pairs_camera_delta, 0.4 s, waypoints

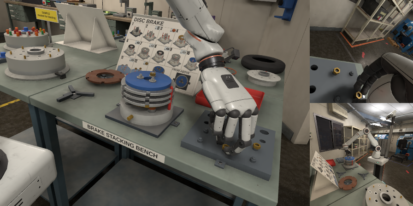R 188 103 567, -6 91 40, 43 39 -82, 19, tips 21 46 177, 34 87 178, 9 87 178, -14 57 94, -31 55 84. Base. Camera 1264, 7 -89 -46

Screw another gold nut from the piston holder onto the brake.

position x=+0 y=+5 z=+3 grip=+1 thumb thumb_x=+1 thumb_y=-1 thumb_z=+0 index index_x=+0 index_y=+1 index_z=+1 middle middle_x=+0 middle_y=+0 middle_z=+0 ring ring_x=+0 ring_y=+0 ring_z=+0 little little_x=+1 little_y=+0 little_z=+0 | base forward=+0 left=+0 turn_left=+0.0
